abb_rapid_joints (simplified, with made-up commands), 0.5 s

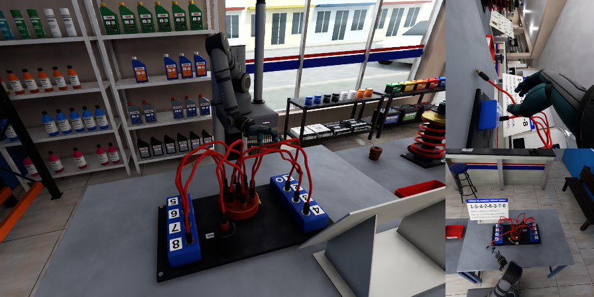R joints 50 38 25 139 -60 -65 -45, 467 -1 118, 82 1 -57, 34 80 49, 28, tips 13 19 105, 18 59 105, 4 60 105. Torso joints 572. Base. Camera 1155 -344 531, -86 18 -48, 24 97 -5
MoveAbsJ [50.1,38.4,24.7,139.1,-59.9,-65.0,-44.7], v10, fine, tool0;
g_MoveTo 27.9;
Set_thumb [12.6,19.1,104.7];
Set_index [17.6,59.2,105.3];
Set_middle [3.6,59.9,105.5];
Set_torso [571.5];
Set_base [0.0,0.0,0.0];

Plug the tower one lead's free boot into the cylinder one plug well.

MoveAbsJ [38.1,51.4,32.2,129.6,-37.8,-57.8,-43.8], v200, fine, tool0;
g_MoveTo 28.3;
Set_thumb [12.5,18.2,104.8];
Set_index [18.3,59.6,105.3];
Set_base [0.0,0.2,0.0];
